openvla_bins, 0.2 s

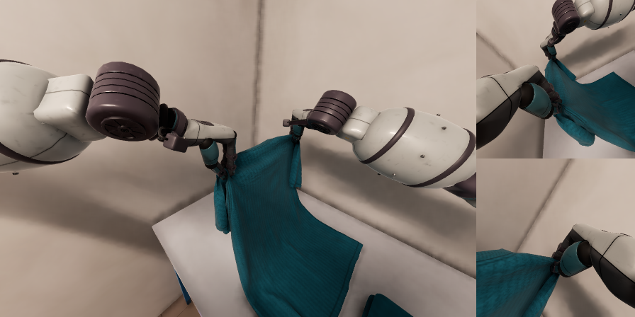R 227 -88 640, 5 55 84, 9 -84 54, 0, tips 21 48 154, 30 63 155, 4 59 153. L -34 31 418, 16 76 63, -63 57 -53, 0, tips 23 -48 154, 31 -67 156, 6 -61 153. Base. Head 6 29. Camera 622, 0 -88 -48

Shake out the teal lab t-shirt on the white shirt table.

128 128 128 128 128 128 0 128 128 128 128 128 128 128 128 128 128 128 128 128 128 128 0 128 128 128 128 128 128 128 128 128 128 128 128 128 128
